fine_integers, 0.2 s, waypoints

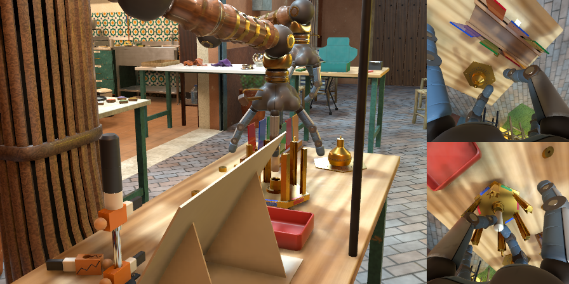R 636 57 140, 0 0 -100, -25 97 0, 15, tips 0 -16 178, 116 0 177, 0 19 178, -116 0 177. L 581 467 217, 0 -1 -100, -98 19 0, 39, tips 0 30 179, 146 0 158, 0 -29 178, -146 0 158. Base. Camera 1033 -1124 474, -43 87 -24, 90 44 -2
63640,5659,14022,3976,-31123,42,1511,0,-1558,17760,11584,2,17709,19,1914,17767,-11596,2,17678,58061,46683,21720,20024,-24179,76,3909,0,2979,17869,14576,3,15758,-4,-2890,17842,-14565,0,15756,0,0,0

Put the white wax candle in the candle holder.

63786,5662,11676,4120,-31192,-19,69,0,384,16491,11647,2,17674,25,-979,15842,-11579,2,17684,58096,46633,21732,20024,-24179,75,3956,0,3079,17825,14579,3,15742,-4,-2904,17850,-14610,0,15771,-20,-30,0
